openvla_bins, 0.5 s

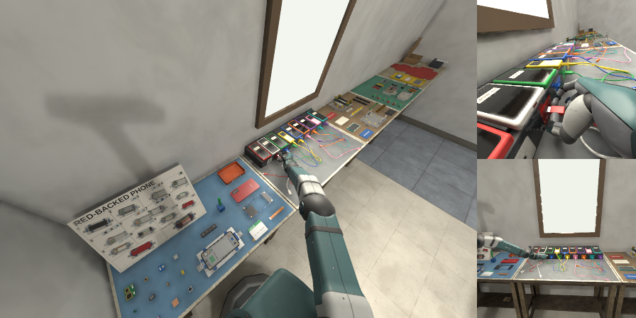R 273 -14 1064, -47 -3 88, 80 -44 41, 3, tips 16 33 107, 25 58 111, 7 45 63. Base. Head 52 50. Camera 825, 0 -64 -77

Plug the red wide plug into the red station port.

128 128 128 128 128 129 0 128 129 127 129 126 127 128 128 128 128 128 128 128 128
